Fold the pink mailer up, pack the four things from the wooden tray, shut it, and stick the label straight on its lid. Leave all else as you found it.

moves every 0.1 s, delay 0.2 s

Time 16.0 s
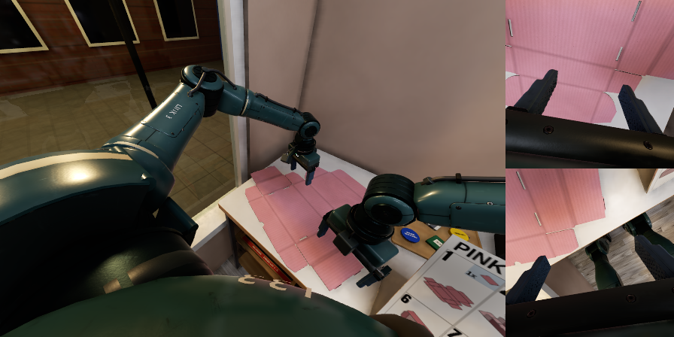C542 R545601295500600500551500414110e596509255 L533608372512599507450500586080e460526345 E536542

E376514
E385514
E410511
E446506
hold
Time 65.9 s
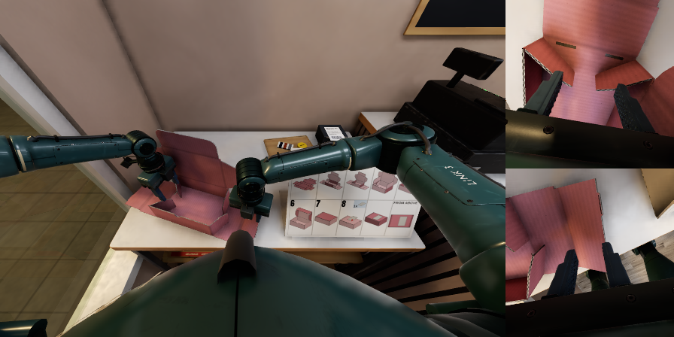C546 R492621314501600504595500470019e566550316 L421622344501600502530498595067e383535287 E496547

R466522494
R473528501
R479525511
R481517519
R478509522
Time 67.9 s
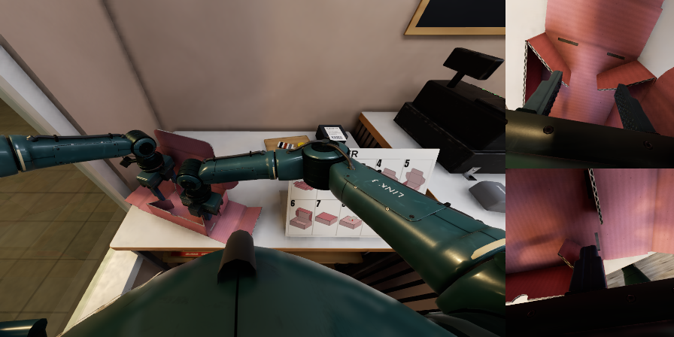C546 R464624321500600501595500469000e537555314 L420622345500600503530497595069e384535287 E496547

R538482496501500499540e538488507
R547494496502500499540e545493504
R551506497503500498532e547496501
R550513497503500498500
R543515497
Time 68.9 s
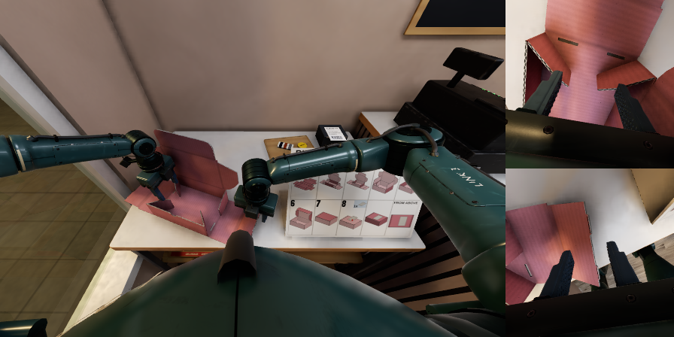C546 R501621317502600507595500469044e573550315 L420622345500600503530497595069e384535287 E496547

L499501501500500500500
hold
L500502501
hold
L500500500500500500500
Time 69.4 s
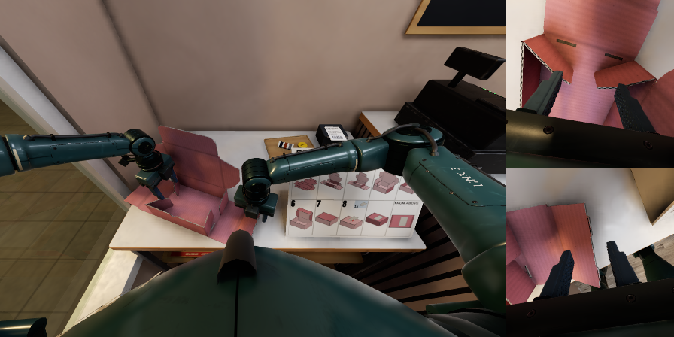C546 R501621317502600506595500469044e573549314 L420622345499600504530497595069e383534286 E496547

hold
hold
hold
hold
L500500500500500500500
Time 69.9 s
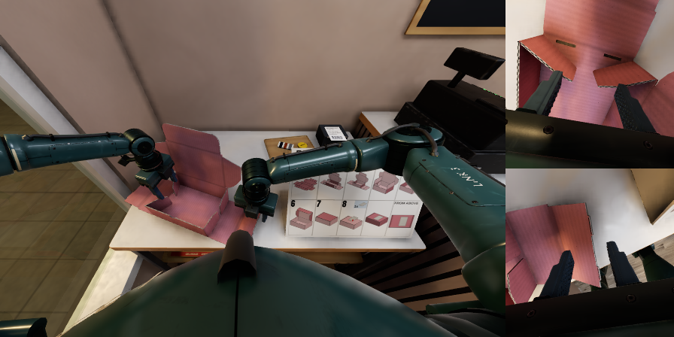C546 R501621317502600507595500469044e573550314 L420621345499600504530496595069e383534286 E496547

hold
hold
hold
L500502500500500500505
L501508497498500499500
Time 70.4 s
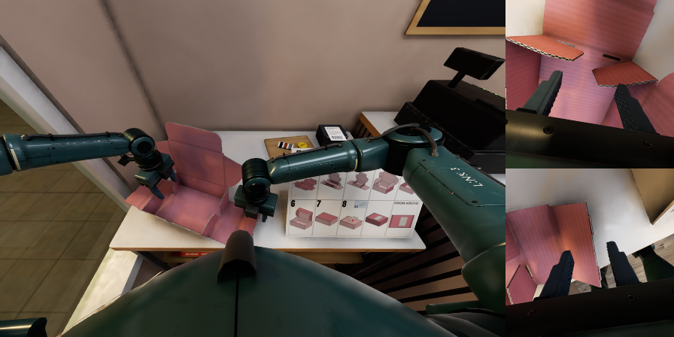C546 R501621317502600507595500469044e573550314 L420621345499600505530496595069e383534286 E496547

L503518493495500499506
L502520493
L498518497496500500500
hold
hold
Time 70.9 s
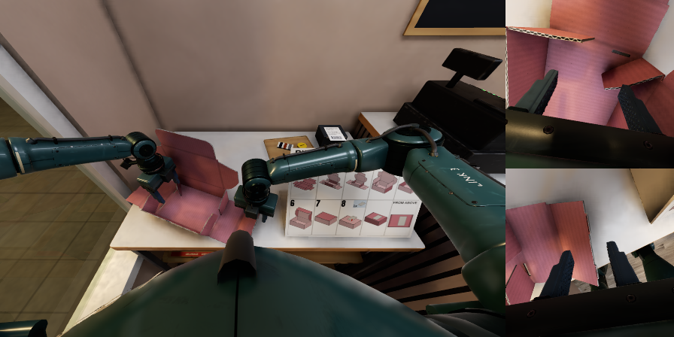C546 R501621317502600507595500469044e573550315 L421623344501600503530497595078e383535287 E496547

hold
R496513500498502500500
R491525498496503501500
R488527497495503501500
R486522499496503502476
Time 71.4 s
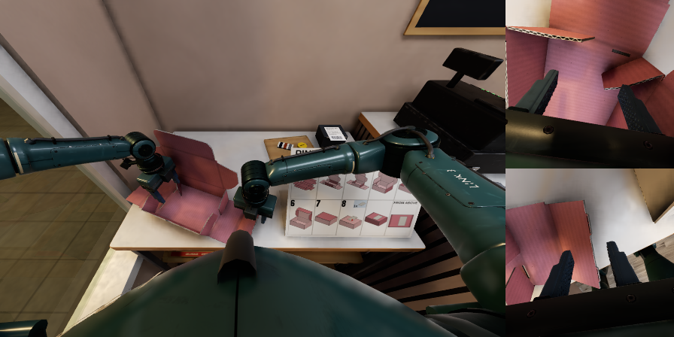C546 R499628316501600503594500466044e571553315 L421623344501600504530496595078e383535286 E496547

R484509503498502501500
R483497506499501500460
R481493509500500501466
R483495508
R484497507
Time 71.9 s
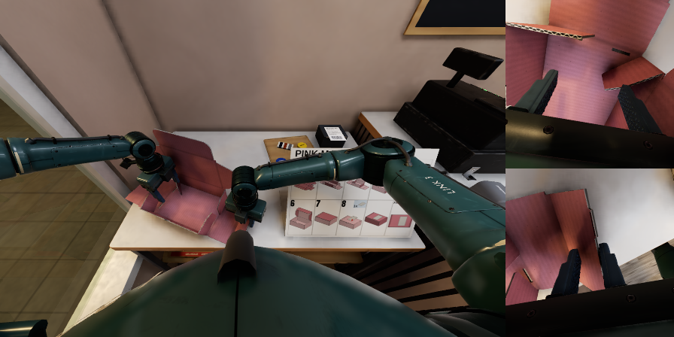C546 R491629318500600501593500464013e564557315 L421623345501600504530496595079e383535287 E496547

R488500505499500499500
R496501502
hold
hold
hold
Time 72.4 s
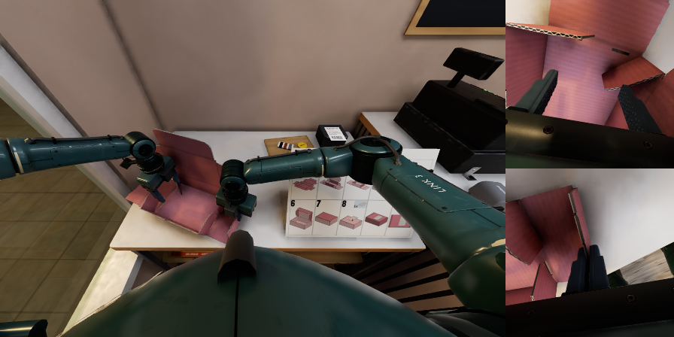C546 R486627320499600501593501463002e559556315 L421623345501600504530495595079e383535286 E496547

R501497500499499498500e497494502
R500491500498499497500
R499488501498499496500
R497488501498499496500
R495485502498499496500
R492483503498499496500 L498513495
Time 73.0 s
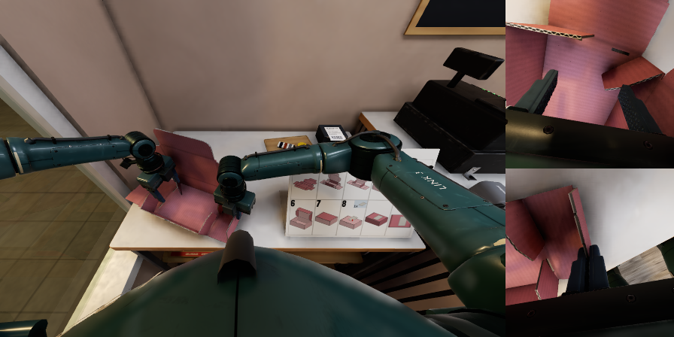C546 R485623320503600500593498463002e557553316 L421623345501600505530495595079e383535286 E496547

R490483504498499496500
R488484505498499496500
R485485506498499497500
R483487507498499497500
R482490507498499497500
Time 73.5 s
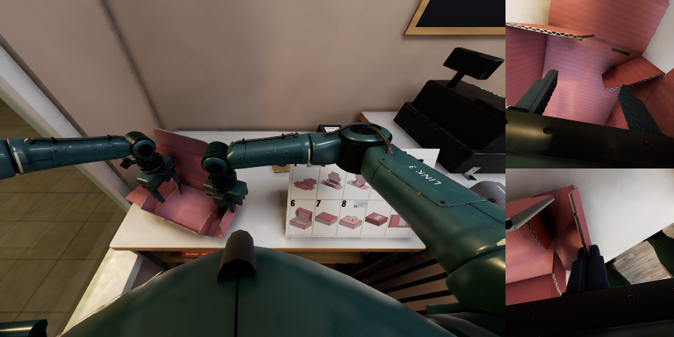C546 R481615322509600497593490463002e548549317 L421623345501600504530495595079e383535286 E496547

R480491508499499498500
R477493510499499499500
R476495511499500500500
R481498510500500501500
hold
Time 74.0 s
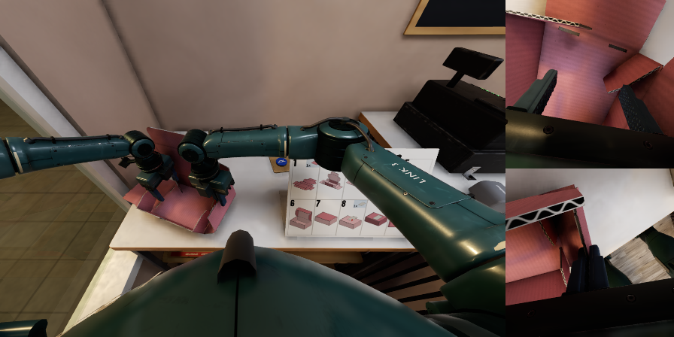C546 R473610324518598494591481464002e535547315 L419622346500600506527494596081e382535286 E496547

R505501500502500504500
R512501496503500507500e526497507
R514503496503500508500e533500506
R512503496503500508528e529503504
R507502497
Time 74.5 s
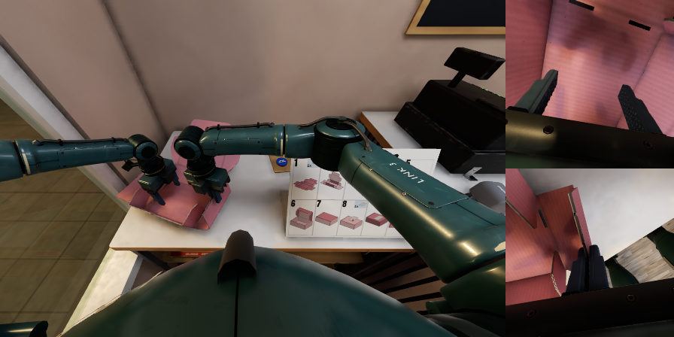C546 R473610324508600497593492464002e542546316 L421626343500600500530500595079e384536287 E496547

hold
hold
R500500500500500500500
hold
R500498500500500500530
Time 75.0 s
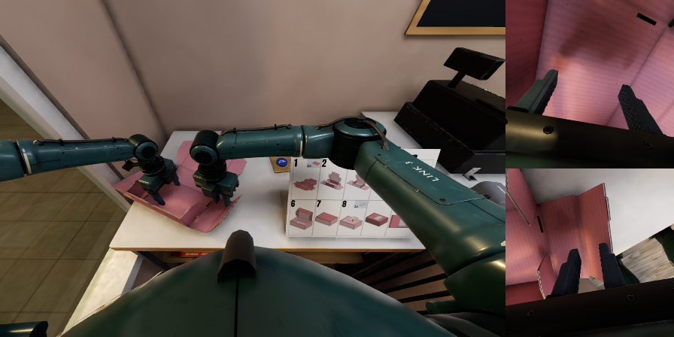C546 R475610324504600499593496464030e547547317 L421626343500600500530500595079e384536287 E496547

R499488499500500501500
R498478498501497503540
R494477499501488503540
R489483500500478501536
R486490502500472500500
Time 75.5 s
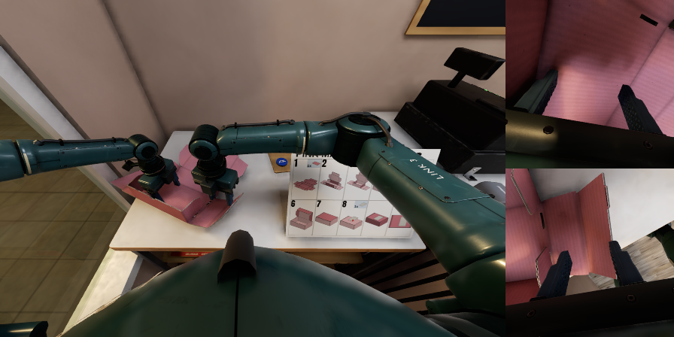C546 R474604323501600500595499468059e548544317 L421626343500600500530500595079e384536287 E496547

R486496503500470500500
R487499503500471501500e487494499
R487501503500471501500e488497498
R487503504500470500500e486501497
R487506504500470500500e485501497
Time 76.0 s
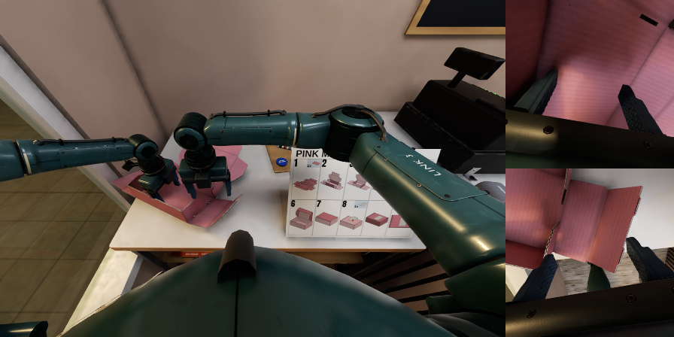C546 R467600324500600500598500520090e541541316 L421626343500600500530500595079e384536287 E496547

R487508504501470500500
R487508504501470501500
R488509504500470501500
R489509505500470500500
R488508505500471500500
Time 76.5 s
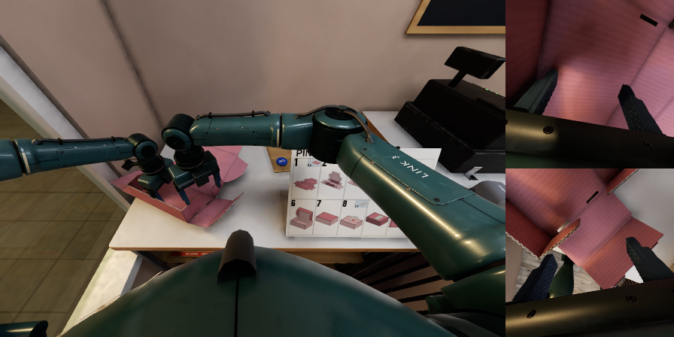C546 R460603327500600500572500569090e533542315 L421625343500600500530500595079e384536287 E496547

R489508504500473500500
R493505502501483501500
R498502501501494501500
hold
hold
